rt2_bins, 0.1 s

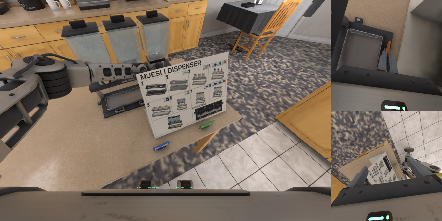R 460 -420 1202, 0 0 -100, -98 -21 0, 110. L 585 10 832, 24 -52 -82, -90 -43 0, 4. Base. Head 0 54. Camera 112 0 1291, 58 0 -81, 0 -100 0

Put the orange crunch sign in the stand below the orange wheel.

0 128 128 128 128 128 128 1 128 128 128 128 128 128 216 128 128 128 128 128
